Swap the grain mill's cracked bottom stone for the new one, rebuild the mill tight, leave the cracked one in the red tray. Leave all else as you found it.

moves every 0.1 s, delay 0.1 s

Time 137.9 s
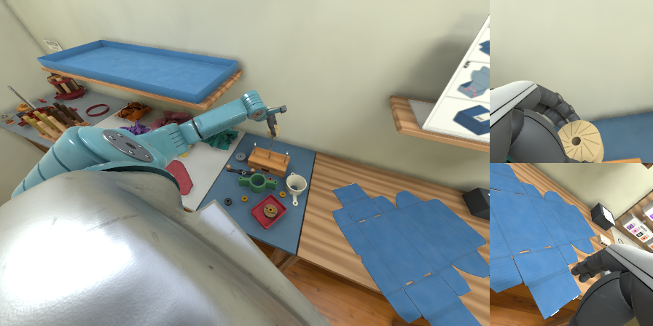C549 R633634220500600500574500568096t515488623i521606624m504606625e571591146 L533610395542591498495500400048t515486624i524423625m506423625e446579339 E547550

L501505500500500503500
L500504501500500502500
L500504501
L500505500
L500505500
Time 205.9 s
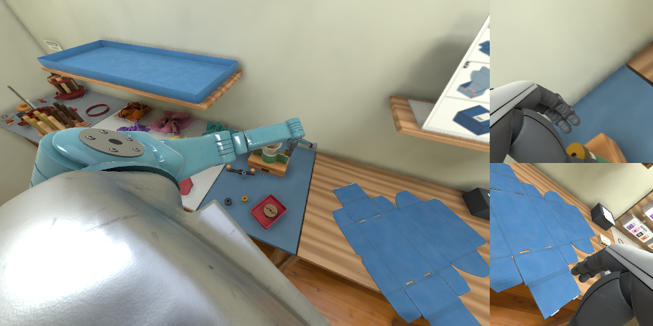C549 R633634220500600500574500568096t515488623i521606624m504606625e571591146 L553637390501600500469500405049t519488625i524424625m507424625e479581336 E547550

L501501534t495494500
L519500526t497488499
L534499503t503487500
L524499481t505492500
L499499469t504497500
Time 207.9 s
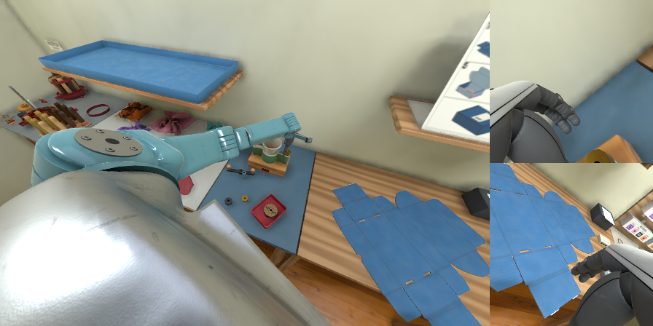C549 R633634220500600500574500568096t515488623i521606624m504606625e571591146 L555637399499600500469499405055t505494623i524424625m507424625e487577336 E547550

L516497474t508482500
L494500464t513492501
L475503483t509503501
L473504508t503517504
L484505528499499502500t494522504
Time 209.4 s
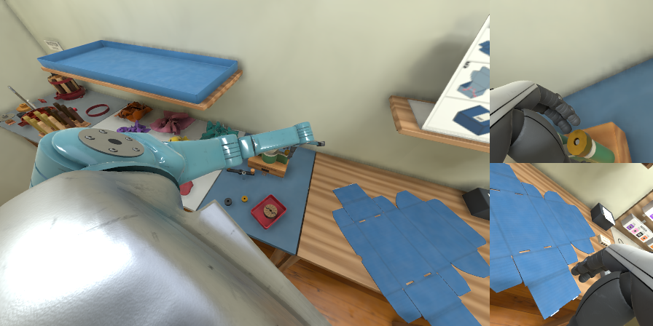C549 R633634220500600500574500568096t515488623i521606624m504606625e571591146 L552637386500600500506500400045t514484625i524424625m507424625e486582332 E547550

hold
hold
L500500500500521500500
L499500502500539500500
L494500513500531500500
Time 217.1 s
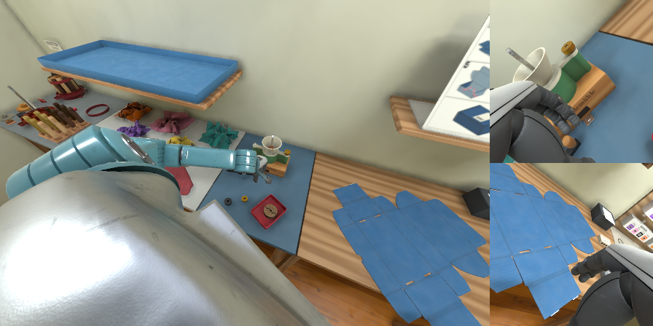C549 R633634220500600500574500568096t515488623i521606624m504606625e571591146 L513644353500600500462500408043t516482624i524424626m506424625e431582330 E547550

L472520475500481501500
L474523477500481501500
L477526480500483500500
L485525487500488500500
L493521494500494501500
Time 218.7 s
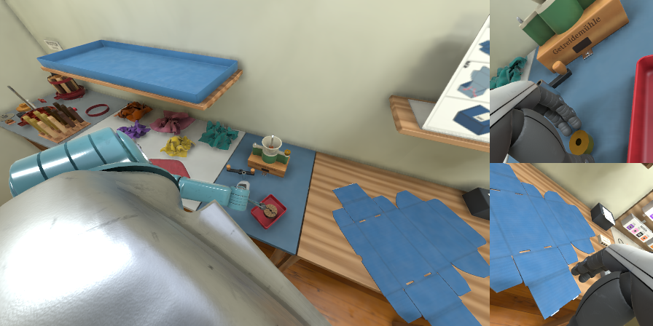C549 R633634220500600500574500568096t515488623i521606624m504606625e571591146 L501668341500600500494500400033t515477624i524430625m506428625e430594316 E547550

Li500504500m500505500
Lt500496500i500504500m500504500
Lt500496500i500504500m500504500
Lt500496500i500504500m500505500
Lt500501500i500499500
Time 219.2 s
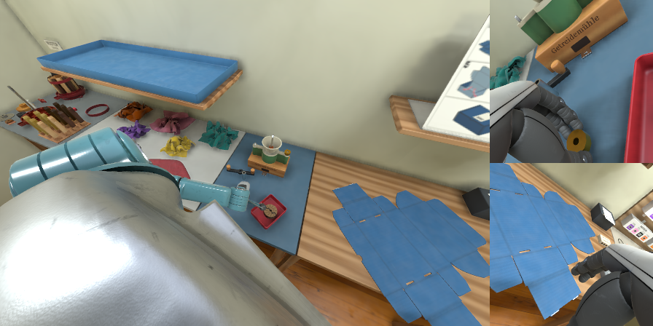C549 R633634220500600500574500568096t515488623i521606624m504606625e571591146 L501668341500600500494500400024t515474625i524435626m506435625e430594316 E547550

Lt501496499i500501499m500500499
Lt501491498i499504499m500501499
L500495501
L500486501t500491498m500503499
L501476506i500505499m500504499
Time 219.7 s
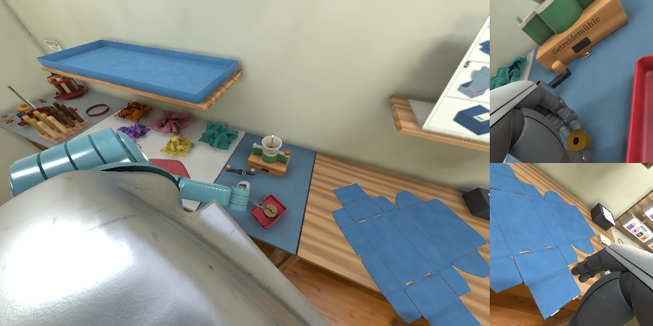C549 R633634220500600500574500568096t515488623i521606624m504606625e571591146 L501666342500600500494500400023t515472624i523434626m506434625e430593317 E547550

L503467514t501491498i500506498m500505498
L506462525t501490497i499507498
L508464535t501488497m500506498
L509468541t502487496
L509470543t502487497i499507498e509485521
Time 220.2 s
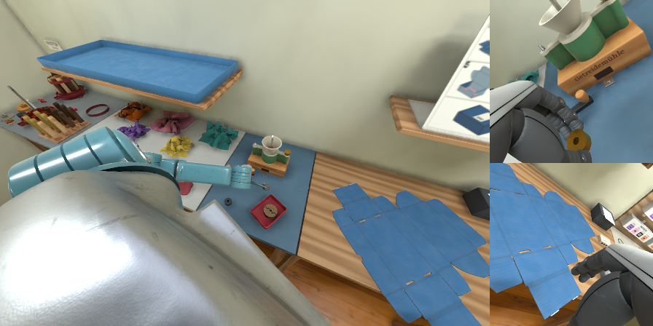C549 R633634220500600500574500568096t515488623i521606624m504606625e571591146 L504648356500600500494500400022t515472624i524435625m506435625e430586325 E547550

L509472544e511485520
L510473545
L510474546
L510476546
L510477547
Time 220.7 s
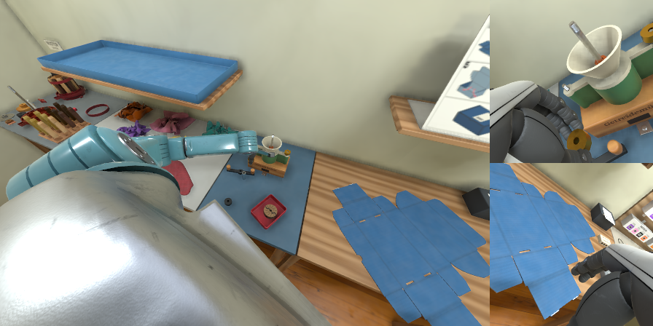C549 R633634220500600500574500568096t515488623i521606624m504606625e571591146 L509634379500600500494500400021t515472624i524435625m506435625e437580334 E547550

L511479547500500500500
L510484545
L509492541
L507502530
L504511516
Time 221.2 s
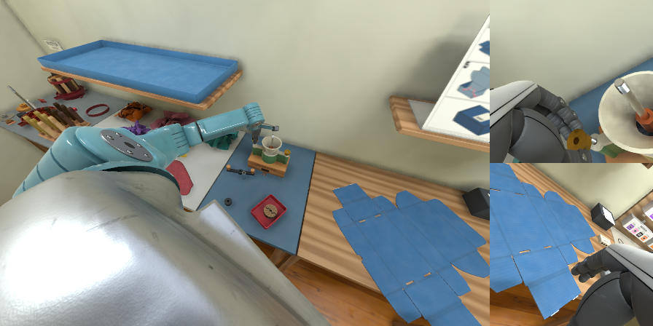C549 R633634220500600500574500568096t515488623i521606624m504606625e571591146 L514628401500600499494499400021t515472624i524435625m506435625e449578340 E547550

L501513505
L500508501
hold
hold
hold
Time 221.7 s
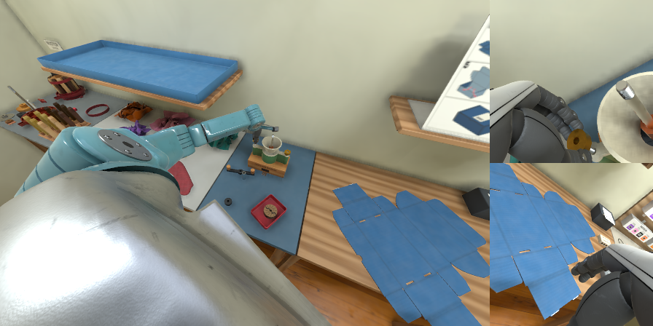C549 R633634220500600500574500568096t515488623i521606624m504606625e571591146 L515632403500600500494500400021t515472624i524435625m506435625e451579339 E547550

L499502499501499499500
L499504498502499498500
L499504499
L500503500
L500504500
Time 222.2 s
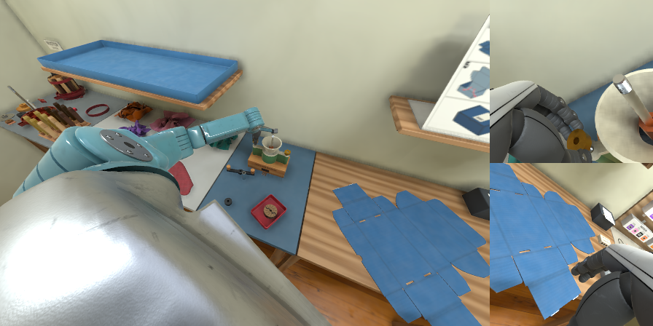C549 R633634220500600500574500568096t515488623i521606624m504606625e571591146 L515633402502600502495502400021t515472624i524435625m506435625e450580338 E547550

L500505499
L500504500
hold
L500500500
hold
hold
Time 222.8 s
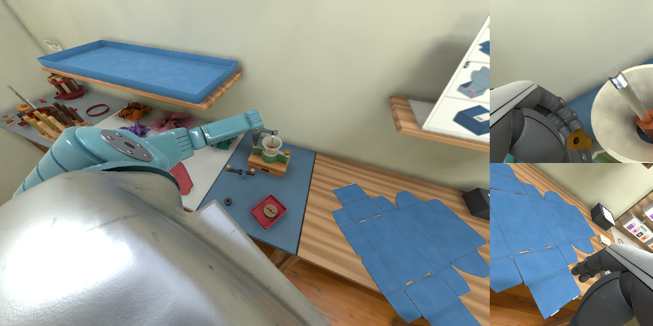C549 R633634220500600500574500568096t515488623i521606624m504606625e571591146 L515635402502600501495502400021t515472624i524435625m506435625e450581338 E547550

L500502500
L500505500t500491498i499505499m500504499
Lt500497500i500502500m500501500
L500502500500501500500t500501500i500499500m500499500
L500500500t500501500i500499500
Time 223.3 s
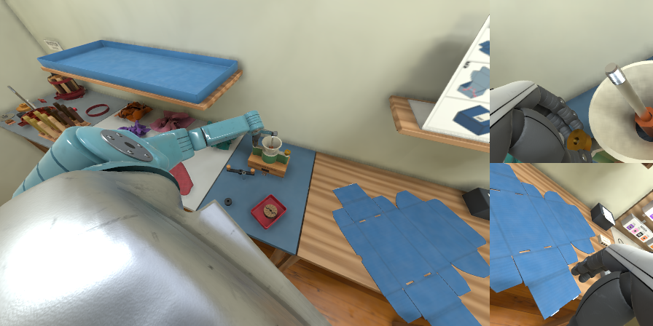C549 R633634220500600500574500568096t515488623i521606624m504606625e571591146 L515636402502600502494502400024t515473625i524434626m506435625e450581338 E547550

L499501502500500500500t500502500i500498500m500498500
L493502512499499501500t500502500i500498500m500498500
L487504524498500502500t500505500i500495500m500494500
L492503534t500507499i500492500m500491500
L504501537t501502499i500493500
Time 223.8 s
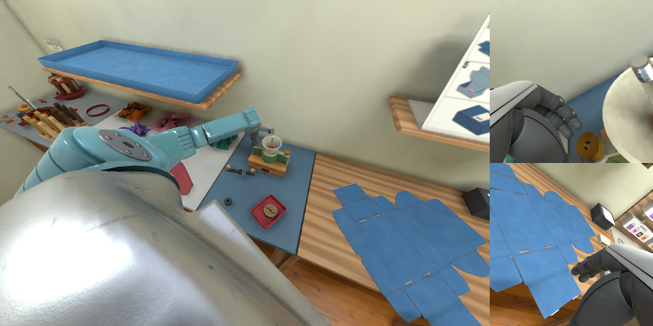C549 R633634220500600500574500568096t515488623i521606624m504606625e571591147 L511638411500600499494499400043t512486625i524428626m506428625e454579340 E547550

L523499522t503499499
L533499501t504497500
L519500476t504499500e499505497
L496500463t504501500e469508494
L477501478t500502500e463504496
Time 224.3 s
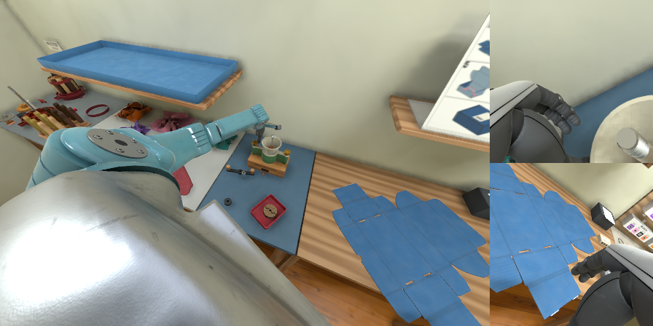C549 R633634220500600500574500568096t515488623i521606624m504606625e570591146 L518637408500600500494500400041t519480624i524424626m506424625e458580340 E547550

L471501502
L481501524t493501501
L497501535t492494500
L520500524t496487500
L534499503t502488500
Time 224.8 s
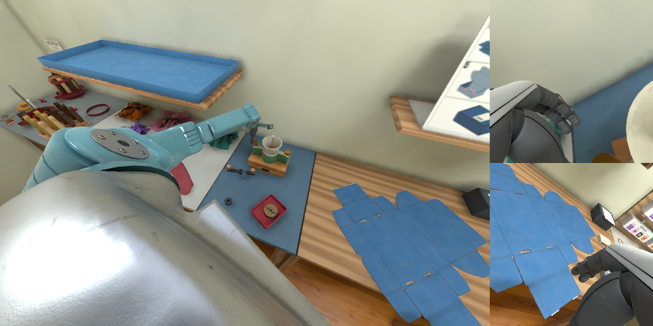C549 R633634219500600500574500568096t515488623i521606624m504606625e571591146 L514638416500600499494499400046t510485624i524424626m506424625e461578341 E547550

L520499477t504493500
L497499463t504498500
L476501478t502504500
L470502502t497509501
L479501524t491508501
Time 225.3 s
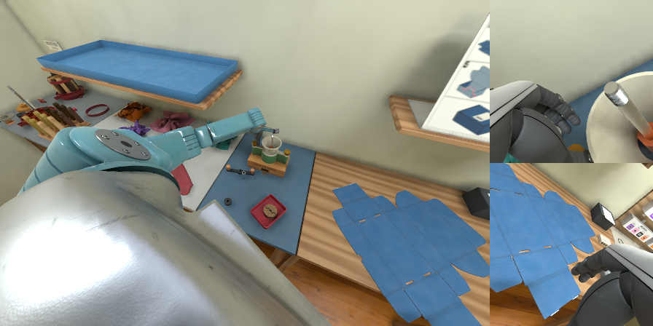C549 R633634220500600500574500568096t515488623i521606624m504606625e571591146 L514637407501600500494500400047t525486625i524424626m506424625e453580339 E547550

L494501535t488498500
L515497526t489485499
L531494505t500479500
L521498477t506486500e499504497
L499502463t507495500
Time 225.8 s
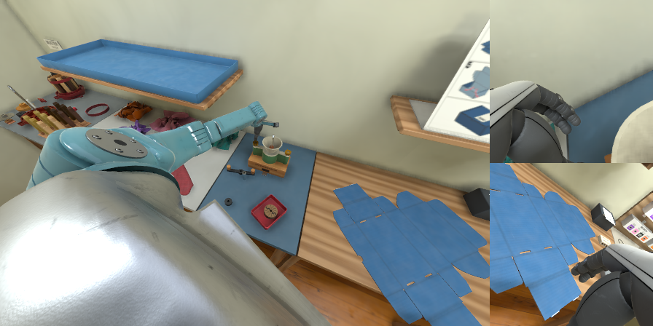C549 R632634219500600500574500568096t515488623i521606624m504606625e570591146 L519636412500600500494500400035t510474623i524424626m506424625e461579340 E547550

L478504478500499500500t506503501
L470505501t499514503
L478505522t491518503
L490505531t487519503
L507503521t482516502
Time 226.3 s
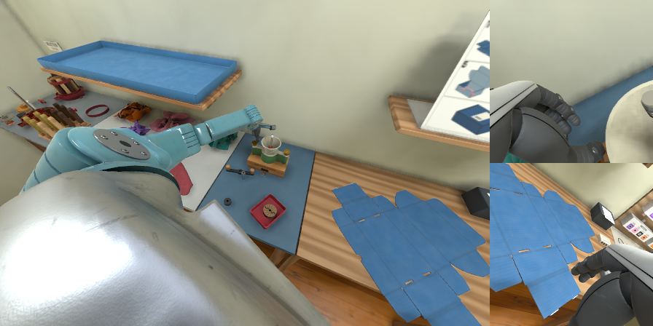C549 R632634220500600500574500568096t515488623i521606624m504606625e570591146 L514636414501600500495500400039t528478624i524424626m506424625e457578341 E547550

L522499500t483513501
L516499476t485508499
L498503464t489506499
L477505477
L468503503t491507499
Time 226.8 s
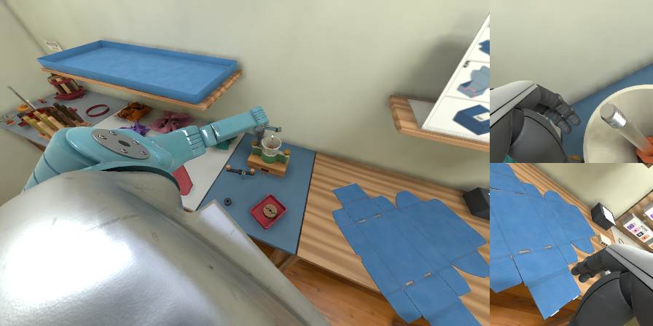C549 R633634220500600500574500568096t515488623i521606624m504606625e571591147 L516637406500600500495500400049t508489624i524424626m506424625e455581339 E547550

L482501525t500499500
L502500532500499500500t507495501
L517492517500494500500t509494501
L521485496500489500500t507495500e522496504
L511489474500486500500t507497500
